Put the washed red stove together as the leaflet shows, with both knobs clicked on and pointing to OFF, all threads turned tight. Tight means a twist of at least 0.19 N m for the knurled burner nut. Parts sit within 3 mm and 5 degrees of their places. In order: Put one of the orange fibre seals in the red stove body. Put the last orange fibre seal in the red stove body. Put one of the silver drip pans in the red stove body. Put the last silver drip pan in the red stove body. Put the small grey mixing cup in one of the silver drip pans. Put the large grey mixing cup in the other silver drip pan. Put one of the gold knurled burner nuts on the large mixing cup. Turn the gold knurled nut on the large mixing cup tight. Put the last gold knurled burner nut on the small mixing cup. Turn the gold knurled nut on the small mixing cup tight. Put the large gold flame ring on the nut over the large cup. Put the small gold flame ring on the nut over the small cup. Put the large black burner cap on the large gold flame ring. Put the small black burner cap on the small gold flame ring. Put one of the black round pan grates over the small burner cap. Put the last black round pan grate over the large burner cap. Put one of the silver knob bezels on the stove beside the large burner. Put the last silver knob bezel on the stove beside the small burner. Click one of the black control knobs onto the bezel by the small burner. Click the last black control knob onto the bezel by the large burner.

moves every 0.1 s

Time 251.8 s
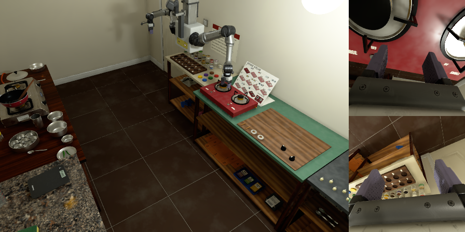C539 R423761982500600500473500596094e487714999 L620809749500600500562500421067e616689783

L530497467500493500500
L522498476500495500500
L513499486
hold
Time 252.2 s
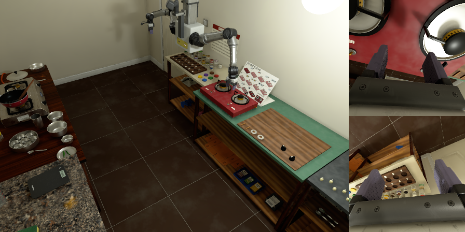C539 R423761982500600500473500596094e487714999 L630808738500600500567500426067e621695784

hold
hold
L500500500
B500501500
B500504499
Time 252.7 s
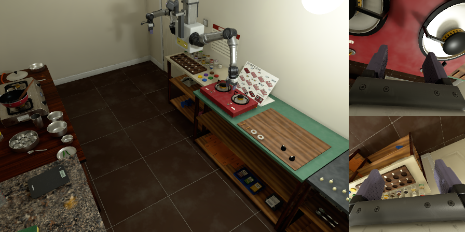C539 R423761982500600500473500596094e487714999 L630808738500600500567500426067e621695783

B500511498
B500519497
B500528496
B500535494
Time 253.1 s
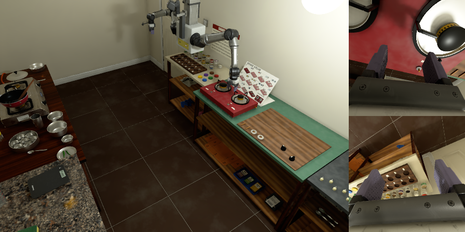C539 R427761977500600500474500597094e492714999 L632809732500600500567500426067e624695777

B500542492
B500549491
B500555491
B499560490
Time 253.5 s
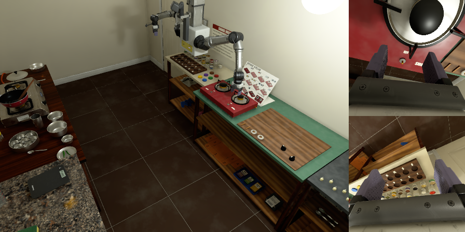C539 R440761963500600500477500597094e506714999 L639809713500600500565500424067e631695758

B498564489
B498568488
B497571488
B496573487
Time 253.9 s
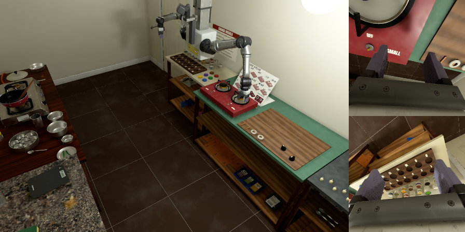C539 R458761943500600500480500598094e526714988 L648808686500600500562500422067e642695731

B496574487
L500500500 B496574487
B494572488
B493571488
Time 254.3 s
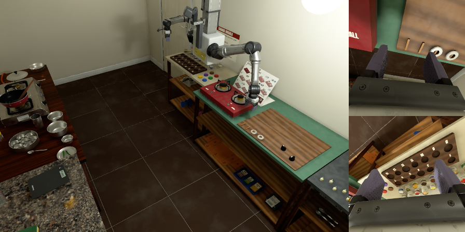C539 R478761920500600500483500599094e547714963 L658808656500600500559500420067e654695702

B494568488
B494565488
B493560489
B493555491
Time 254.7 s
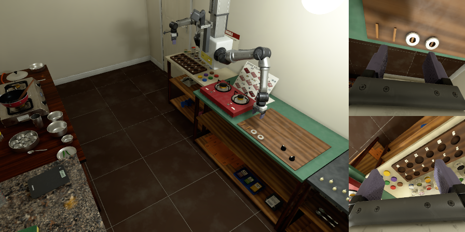C539 R493761902500600500487500599094e567714941 L666808632500600500557500418067e664695676

B494549492
B494543493
B495535493
B496528495
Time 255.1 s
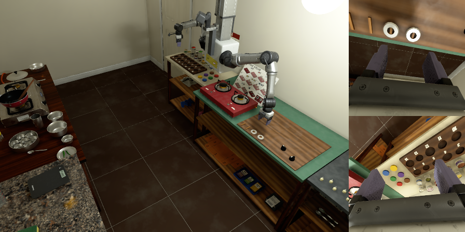C539 R507761887500600500489500599094e579714926 L673808614500600500555500416067e671695659

B497520496
B498513498
hold
hold
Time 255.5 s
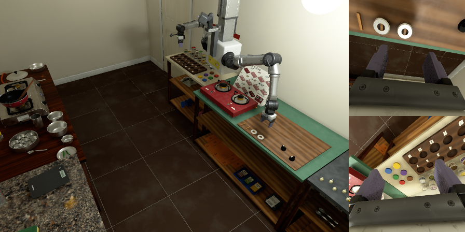C539 R512761882500600500490500599094e584714921 L676808606500600500554500416067e674695653

hold
hold
hold
hold
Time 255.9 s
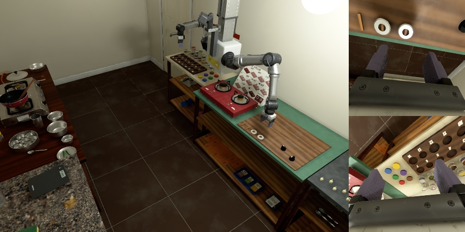C539 R512761882500600500490500599094e584714921 L675808607500600500554500416067e674695653

hold
L499502500
L498512499
L496523498
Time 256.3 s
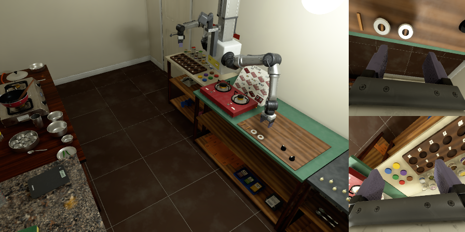C539 R512761882500600500490500599094e584714921 L675809607500600500554500416067e673696652

L494534498
L494539498
L495542498
L496542498
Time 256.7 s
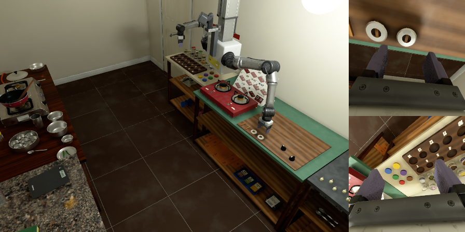C539 R512761882500600500490500599094e584714921 L673826606500600500554500416067e671708645

L498540499
L498537500
L499528500
L500518500
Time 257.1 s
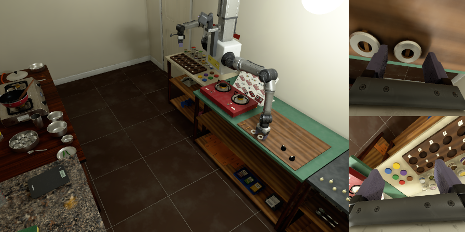C539 R512761882500600500490500599094e584714921 L672840606500600500554500416067e669721641

L501508499
hold
hold
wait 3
L500500501
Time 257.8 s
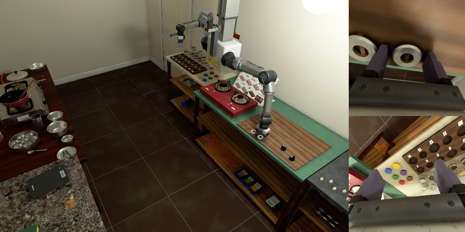C539 R512761882500600500490500599094e584714921 L672843605500600500554500416067e668723640

hold
L500500501
hold
hold
L500500500500500500481
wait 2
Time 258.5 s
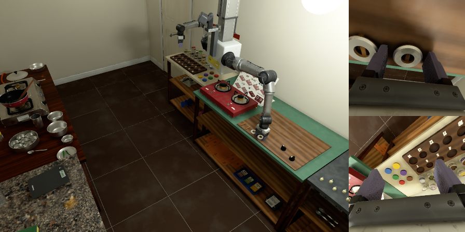C539 R512761882500600500490500599094e584714921 L672843606500600500554500416067e668723640

hold
hold
hold
L500499500
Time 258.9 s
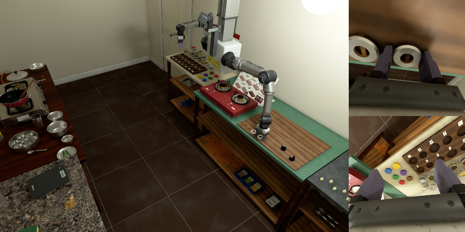C539 R512761882500600500490500599094e584714921 L672843606500600500554500416051e668723640

L500491501
L499482504500500500495
L496472515500499500500
L492467529
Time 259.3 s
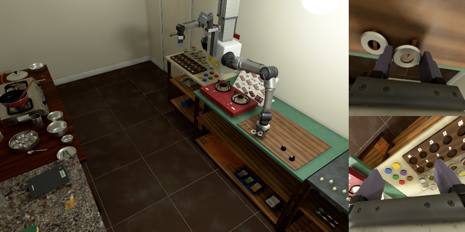C539 R512761882500600500490500599094e584714921 L671836608500600500555500416051e669716642

L488466542500498500500
L485468549500497500500
L484470551500496500500
L486473549
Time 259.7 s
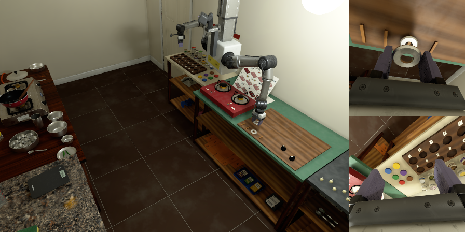C539 R512761882500600500490500599094e584714921 L665821630501600499558499419051e664697646

L489479539501498500500
L492486527501498501500
L496493513
L499497505
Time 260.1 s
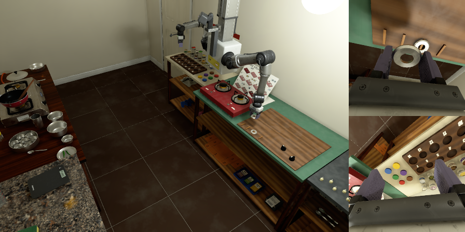C539 R512761882500600500490500599094e584714921 L662816639500600500560500420051e659688648

hold
hold
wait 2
B500498500
B501493500
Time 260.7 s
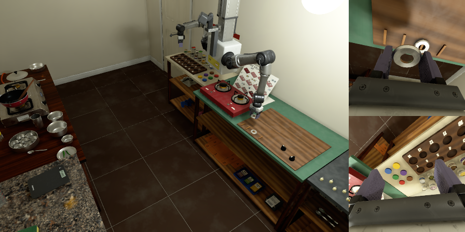C539 R512761882500600500490500599094e584714921 L662816639500600500560500420051e659688648

B503485500
L499501501 B504476499
B505468499
B506462499
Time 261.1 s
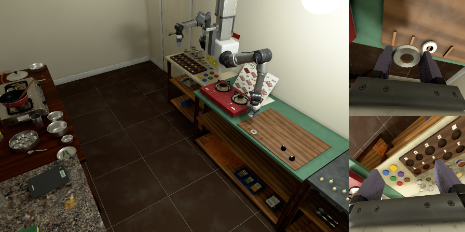C539 R508761888500600500490500599094e579714929 L658816645500600500560500420051e654688656

B507455499
B508449499
B509443499
B510438498
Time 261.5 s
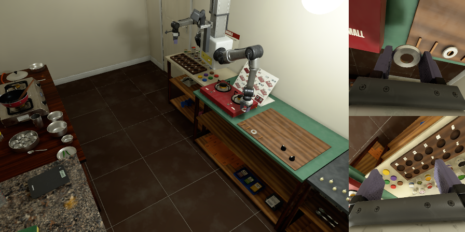C539 R496761908500600500490500600094e568714947 L646816665500600500559500420051e643688674

B511434498
B512431498
B512429498
B512427498
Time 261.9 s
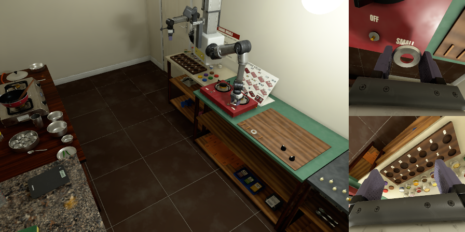C539 R483761930500600500491500600094e554714971 L631816686500600500559500419051e626688698

B512427498
B512428499
B512429499
B512432498
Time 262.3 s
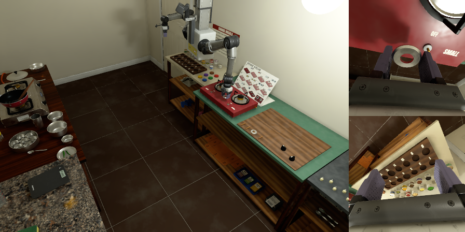C539 R466761960500600500491500600094e538714998 L613816715500600500559500419051e610688724

B512435498
B511439498
B510443499
B509449499
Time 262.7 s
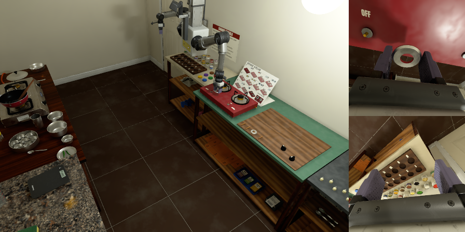C539 R454761981500600500492500600094e525714999 L599816735500600500558500419051e595688746

B508455499
B507462499
B506469499
B504477499
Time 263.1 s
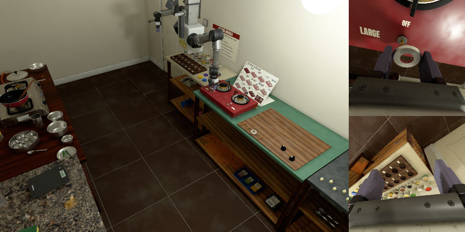C539 R444761997500600500492500600094e516714999 L589816751500600500558500418051e585688760

B502485499
hold
hold
hold
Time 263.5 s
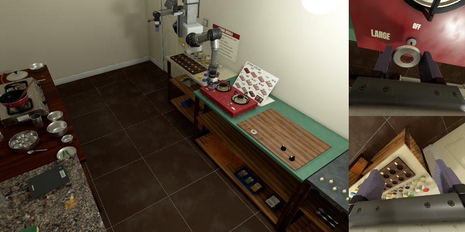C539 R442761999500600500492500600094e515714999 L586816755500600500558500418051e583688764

hold
hold
hold
hold
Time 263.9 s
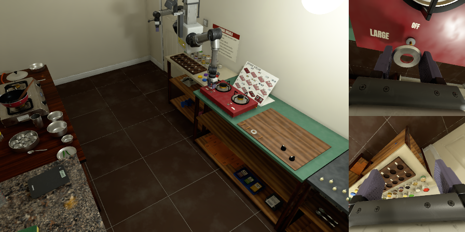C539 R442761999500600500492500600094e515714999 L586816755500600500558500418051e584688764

L500492499
L501486499
L503489497
L505498495
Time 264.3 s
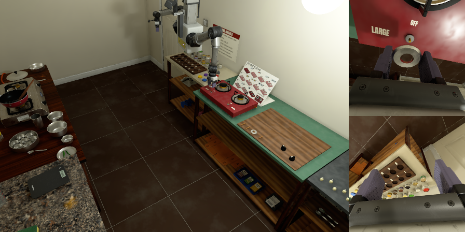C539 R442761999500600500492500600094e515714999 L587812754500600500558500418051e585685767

L504508496
L501513498
L500510500
L500504500
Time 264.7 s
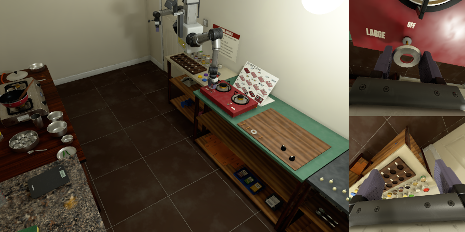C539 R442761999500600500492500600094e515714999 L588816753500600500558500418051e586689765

hold
hold
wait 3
L500499499
hold
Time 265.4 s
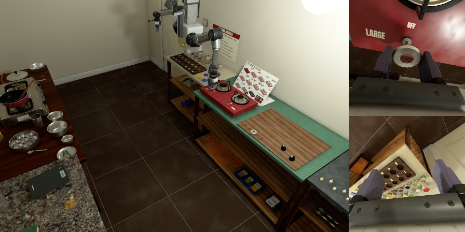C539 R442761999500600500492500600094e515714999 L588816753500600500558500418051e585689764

hold
hold
L500511501
L500522501
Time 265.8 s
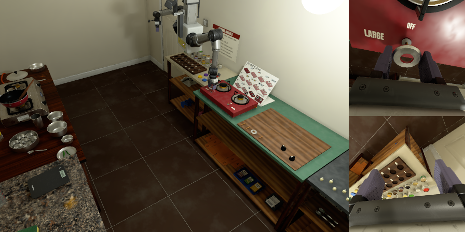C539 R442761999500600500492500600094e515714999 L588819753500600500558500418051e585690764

L499528501
L500527500
L500522500
L501515500
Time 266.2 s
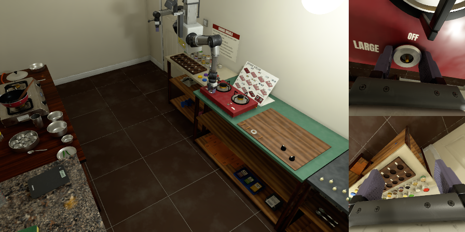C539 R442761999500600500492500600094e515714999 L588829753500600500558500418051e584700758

L500507500
hold
L500502500
hold
L500500500
